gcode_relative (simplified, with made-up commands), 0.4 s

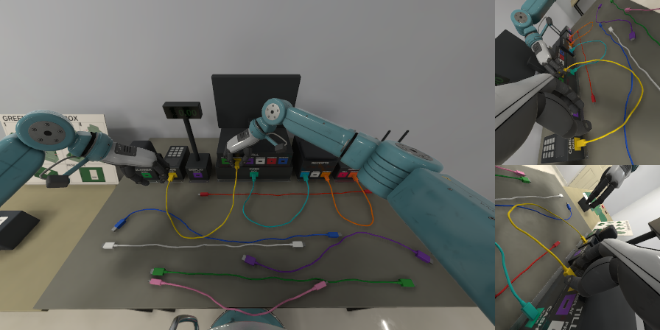R 558 31 113, 16 5 -99, -10 99 3, 9, tips 24 41 122, 25 65 128, 6 65 127. L 442 269 154, 10 4 -99, -35 94 0, 26, tips 15 -26 124, 21 -68 126, 4 -67 126. Base. Head 0 46. Camera 142 2 520, 70 0 -71, 0 -100 0

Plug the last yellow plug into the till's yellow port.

T1 G91 G1 X-18.1 Y13.2 Z3.1 A1.0 B1.4 C1.6 S7.3
T1 M100 (thumb) 3.4 -26.6 13.5
T1 M100 (index) 5.1 30.5 12.8
T1 M100 (middle) 0.6 16.0 6.1
T2 G91 G1 X0.0 Y0.0 Z0.0 A0.0 B0.0 C0.0 S26.4
M100 (base) 0.5 -0.2 -0.1
